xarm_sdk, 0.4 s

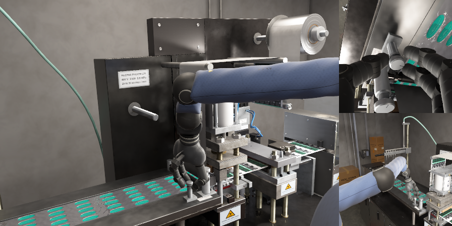R 687 463 1080, 31 9 -95, 39 90 21, 20, tips 0 -21 177, 15 21 178, -15 21 178. Camera -222 248 1523, 94 28 -21, 28 -96 -5
arm.set_servo_cartesian([686.9, 462.9, 1080.3, 167.3, 14.1, 153.4])
arm.set_gripper_position(110)
arm.move_thumb(0.0, -20.8, 176.7)
arm.move_index(15.2, 21.3, 177.8)
arm.move_middle(-15.2, 21.3, 177.8)

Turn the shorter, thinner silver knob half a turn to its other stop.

arm.set_servo_cartesian([687.5, 462.8, 1080.5, 167.3, 14.1, 153.4])
arm.set_gripper_position(0)
arm.move_thumb(0.0, -15.9, 174.9)
arm.move_index(15.2, 12.8, 177.1)
arm.move_middle(-15.2, 13.2, 177.3)
